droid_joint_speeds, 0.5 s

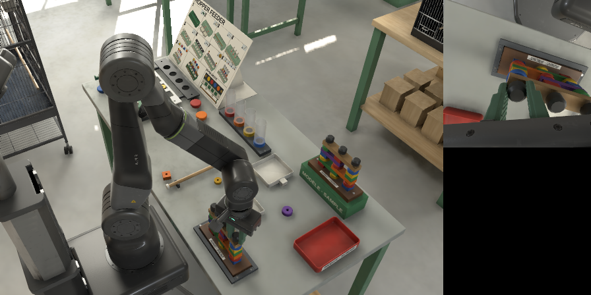R joints 22 15 121 0 44 134, 294 -164 136, 0 0 -100, -41 91 0, 24. Torso joints 464. Base. Camera -89 -707 1143, 37 60 -71, 86 -51 1

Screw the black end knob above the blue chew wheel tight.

[0.00, 0.00, 0.00, 0.00, 0.00, 0.00, 0.65, 0.000, 0.000, 0.000, 0.000]
